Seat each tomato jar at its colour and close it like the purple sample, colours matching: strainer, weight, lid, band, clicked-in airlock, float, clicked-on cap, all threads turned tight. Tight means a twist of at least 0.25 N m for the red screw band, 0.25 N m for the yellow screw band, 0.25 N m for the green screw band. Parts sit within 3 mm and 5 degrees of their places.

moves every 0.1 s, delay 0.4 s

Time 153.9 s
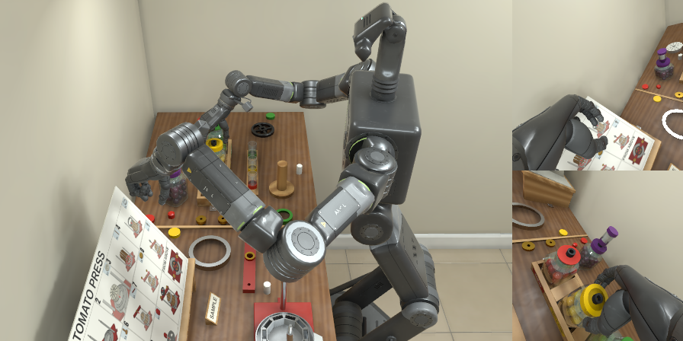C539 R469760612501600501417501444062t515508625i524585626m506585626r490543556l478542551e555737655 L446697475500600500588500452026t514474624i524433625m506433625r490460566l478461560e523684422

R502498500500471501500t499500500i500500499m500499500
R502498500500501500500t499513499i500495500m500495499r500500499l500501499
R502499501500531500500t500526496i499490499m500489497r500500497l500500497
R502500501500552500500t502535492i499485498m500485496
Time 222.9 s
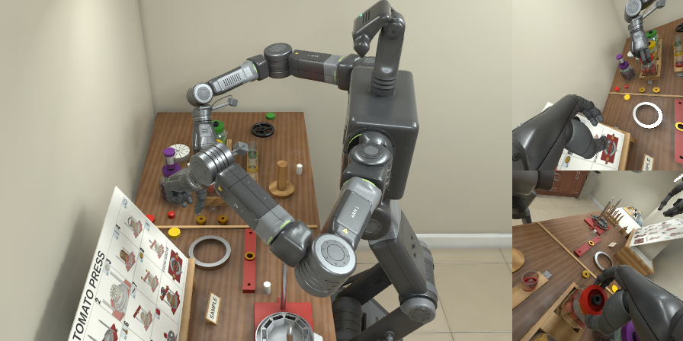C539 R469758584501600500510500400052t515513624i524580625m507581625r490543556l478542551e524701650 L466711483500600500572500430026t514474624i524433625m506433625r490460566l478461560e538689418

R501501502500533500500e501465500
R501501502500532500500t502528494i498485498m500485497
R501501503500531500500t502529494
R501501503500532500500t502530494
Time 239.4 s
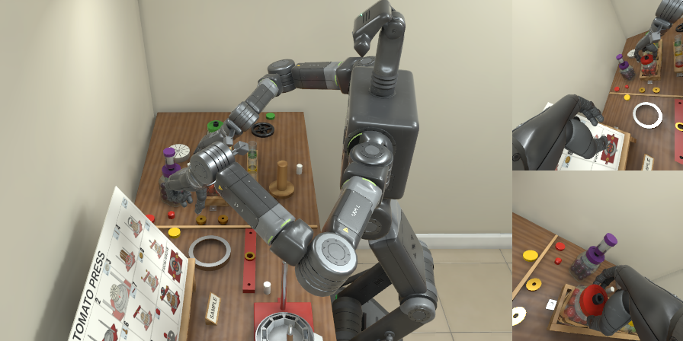C539 R469760583499600499404500526051t510514624i525579625m507581625r490543556l478542551e528715650 L466711483500600500572500430026t514474624i524433625m506433625r490460566l478461560e538688418

Rt506515499i498493500m499493499
Rt499500500i500501500m500501500
Rt500499500
Ri500502500m500502500
Rt500500499i500502500m500503500
Rt500498499i500504500m500504500
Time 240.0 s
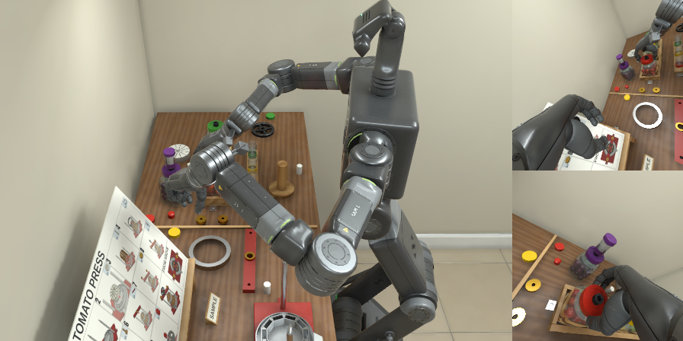C539 R469760584499600499404500527053t510512624i526579626m506580625r490543556l478542551e528715650 L466711483500600500572500430026t514474624i524433625m506433625r490460566l478461560e538688418

Rt503493500i499507500m500507500r500498503l500498504
Rt505494501i499504500m500504500r500499503l500499503
Rt504498501i499501500m500501500r500498506l501498505
Rt502502500i499499500r500499504l501500503
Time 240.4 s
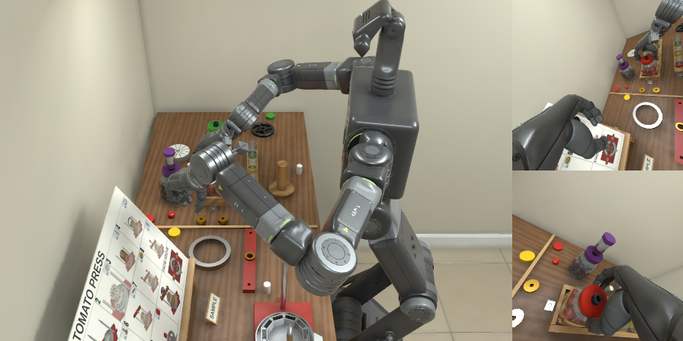C539 R469760584499600500404500528058t510510624i526582626m506583625r490543556l478542551e527715649 L466711484500600500572500430026t514474624i524433625m506433625r490460566l478461560e538688418

R502492501t501503500l500500503
R502483501t501501500m500499500r500499504l500499504
R502473501t501506500i500494500m500493500
R502469501500501500500t500511500i500490500m500489500r500500503
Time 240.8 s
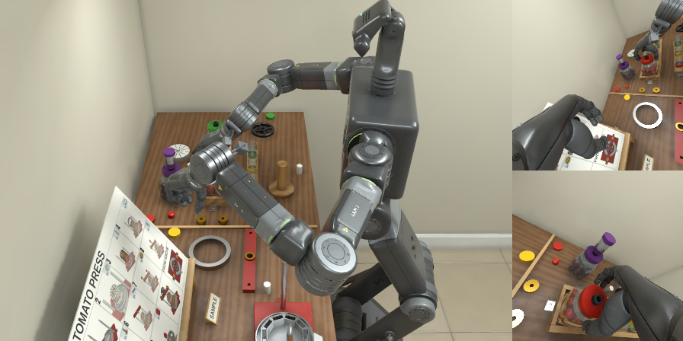C539 R469760584500600500404500528068t514504624i525587626m507587625r490541561l478540555e527715649 L466711484500600500572500430026t514474624i524433625m506433625r490460566l478461560e538688418

R509475502500503500500t500509500i499497500m500497500l501500500
R518486504500505500500t500499500i500499500m500499500
R531499508500505499500t500502500i500497500m500498500
R541510510500505499500t501512498i500492499m500492498r500500499l500500499e512507513
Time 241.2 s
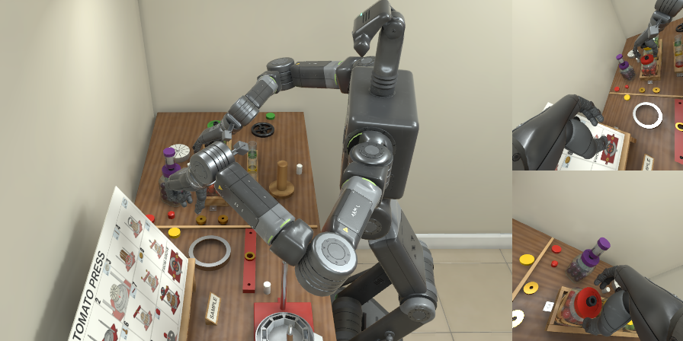C539 R469755584500600500404500528063t515507624i524585626m506585625r490540565l478539559e527713649 L466711484500600500572500430026t514474624i524433625m506433625r490460566l478461560e538688418

R548519512500506500500t500501500i500499500m500499500r500500499e517512516
R549525512500506500500t500499500i500501500m500500501r500500501l500501500e518516513
R546528511500505500500t499496501i500501500m500501501r500500501l500500501e519518510
R541531509500505499500
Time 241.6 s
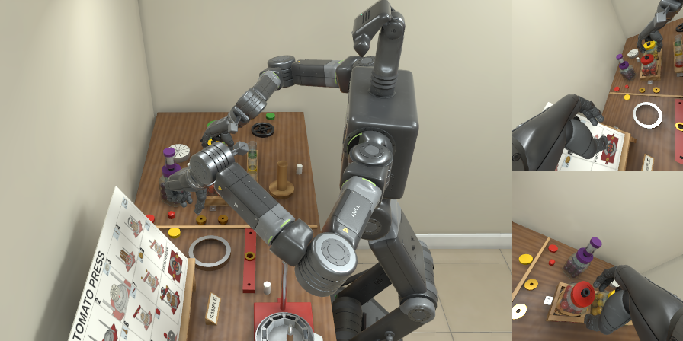C539 R477749586500600500406500534048t515515624i524578626m506578625r490540566l479539560e527712651 L466711483500600500572500430026t514474624i524433625m506433625r490460566l478461560e538688418

R531528507500505499500
R519523505500505499500
R509514503
R503507501
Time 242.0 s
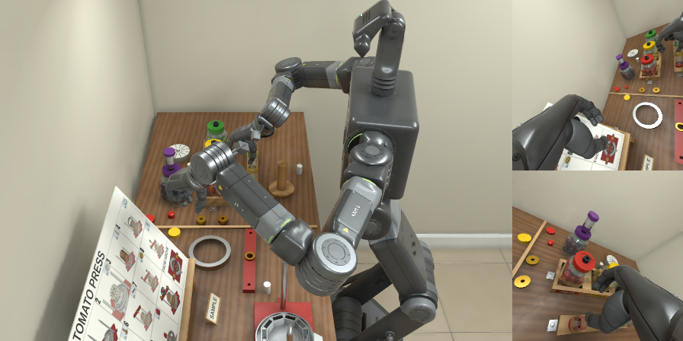C539 R493758589499600500408499540045t515517624i524577625m507577626r490540566l479539559e534717657 L466711484500600500572500430026t514474624i524433625m506433625r490460566l478461560e538688418

hold
R500500501
hold
hold
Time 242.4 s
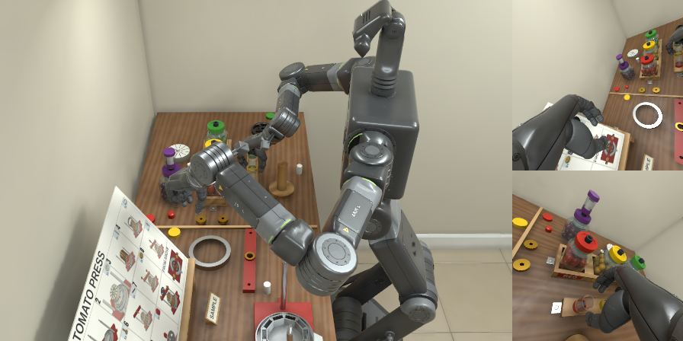C539 R501767591500600500411500546044t515517624i524576625m507576625r490540566l478539560e539723658 L466711483500600500572500430026t514474624i524433625m506433625r490460566l478461560e538688418

R501499501
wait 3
R500508502
R500516502t500504500i500498500m500497500
R501521502t500506500i500495500m500495500
R501519501t500506500m500495500
R501514501t500505500i500495500m500495500e501502499
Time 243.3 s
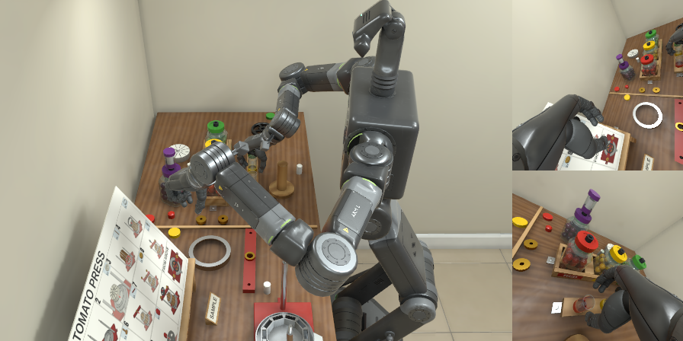C539 R501768591500600500411500546044t515517624i524576625m507576625r490540566l478539560e539723658 L466711483500600500572500430026t514474624i524433625m506433625r490460566l478461560e538688418

R501507501t500504500i500495500m500495500e500500499
R500501501t500504500m500495500
Rt500505500i500495500m500494500
R501500501t500501500i500499500m500499500
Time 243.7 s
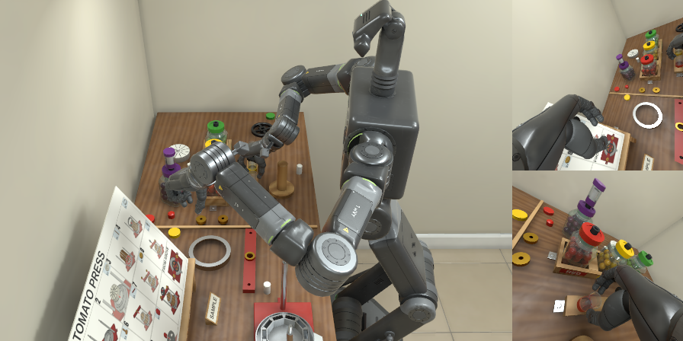C539 R501776592500600500411500546034t515523625i524571625m506571625r490540566l478539560e541726658 L466711483500600500572500430026t514474624i524433625m506433625r490460566l478461560e538688418

Rt501514496i499495498m500494497r500500498l501501498
Rt503527490i498489496m499489494r500500497l501500497
Rt504535486i498484495m499484493r500500497l501500497
Ri498483495m499484493r500500497l501500497
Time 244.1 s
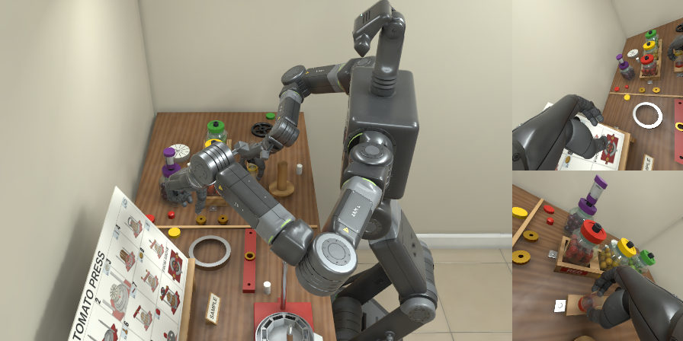C539 R501777592500600500411500546027t515525625i524567625m507566626r490540566l478539560e541726658 L466711483500600500572500430026t514474624i524433625m506433625r490460566l478461560e538688418

R501494501i498482494r500500497
R501484501r500500497l500500498
R498470500500498500500r500500497l500500498
R493458499500494500500
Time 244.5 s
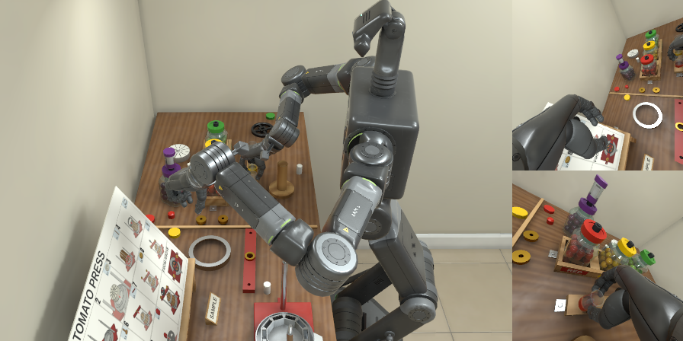C539 R501777591500600500411500545023t515528624i524567625m506566625r490540564l479539557e541726658 L466711483500600500572500430026t514474624i524433625m506433625r490460566l478461560e538688418

R485451497500490500500r500501497l500501498e487472504
R477449496500488500500e485468502
R469450494500488500500e483468499
R464452493500489500500r499501499l500501499e483471495
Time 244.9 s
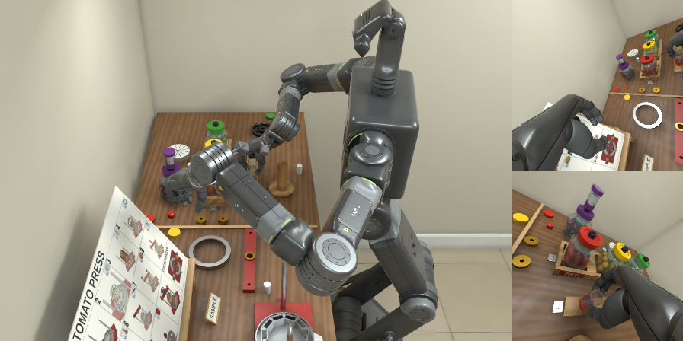C539 R501769591500600500410500544023t515528624i524567625m506566625r490540560l479539554e540725658 L466711483500600500572500430026t514474624i524433625m506433625r490460566l478461560e538688418

R461456491500489501500e484474494
R458459491500488501500
R460469492500488500500t503532486r500501499l500501499
R464480494499488500500
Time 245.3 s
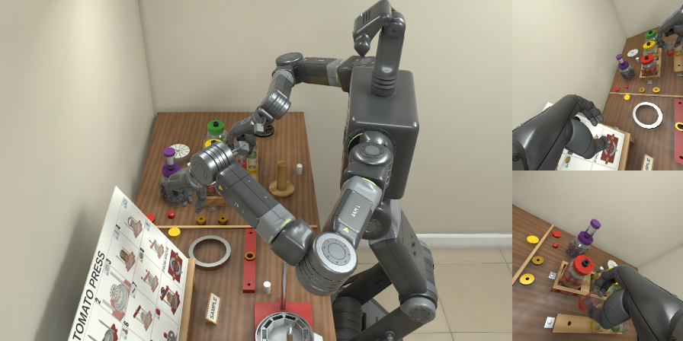C539 R493752590500600500405500531023t515528624i524567625m506566625r490541558l479540552e534713659 L466711483500600500572500430026t514474624i524433625m506433625r490460566l478461560e538688418

R474494495499488501500
R485505498500490501500
R495510499500493501500
R499508501
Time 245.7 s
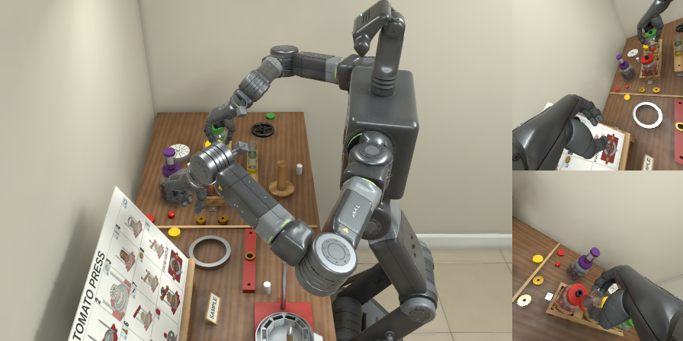C539 R475736585501600500401501514023t515528624i524567625m506566625r490542556l478542551e528704655 L466711483500600500572500430026t514474624i524433625m506433625r490460566l478461560e538688418

hold
hold
hold
R502500501499500501500
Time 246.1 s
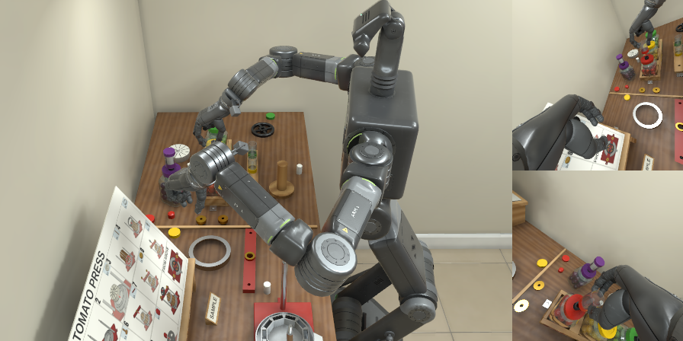C539 R469737584500600500400500503023t515528624i524567625m506566625r490542556l478542551e528704654 L466711484500600500572500430026t514474624i524433625m506433625r490460566l478461560e538688418

R503500501498500502500
R503501501
hold
R501500501499500500500
hold
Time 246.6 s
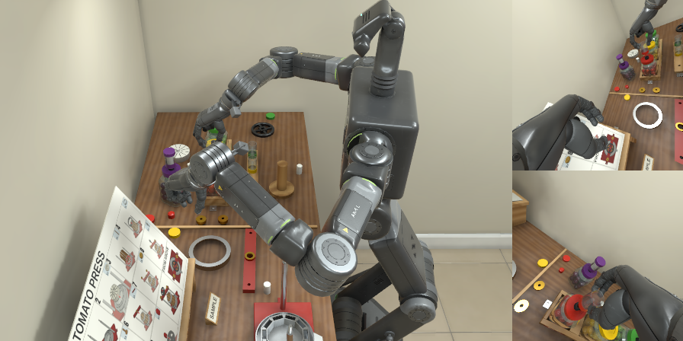C539 R469738584500600500400500502023t515528624i524567625m506566625r490542556l478542551e528705655 L466711483500600500572500430026t514474624i524433625m506433625r490460566l478461560e538688418

Rt502532487i497482494r500501499
R502499501
hold
R502500501
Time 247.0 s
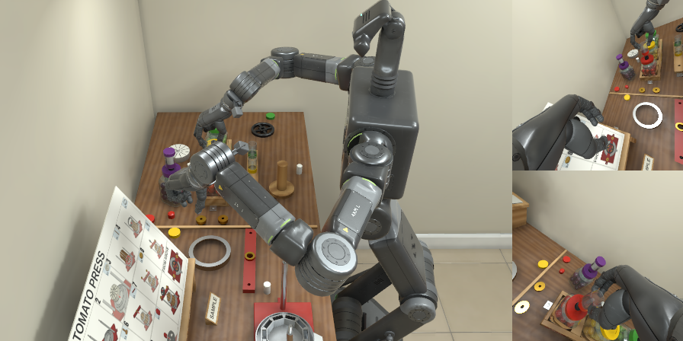C539 R469739584498600498400498502023t515528624i524567625m506566625r490542556l478542551e529706655 L466711484500600500572500430026t514474624i524433625m506433625r490460566l478461560e538688418

R501501500
R501503500
R501505500
R501508501
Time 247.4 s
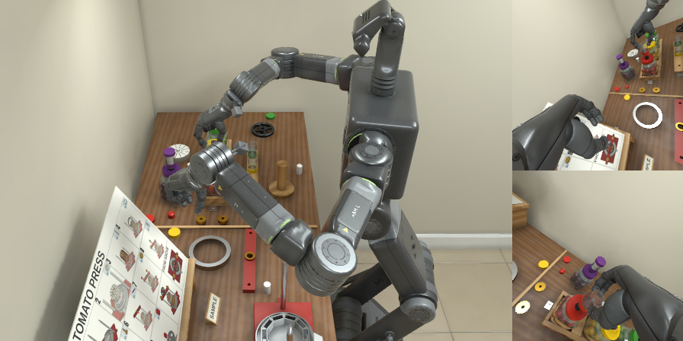C539 R469739584498600497400498502023t514528624i523567625m506566625r490543556l478542551e529706656 L466711483500600500572500430026t514474624i524433625m506433625r490460566l478461560e538688418

R502511501
R502511501
R501508501
R501504501
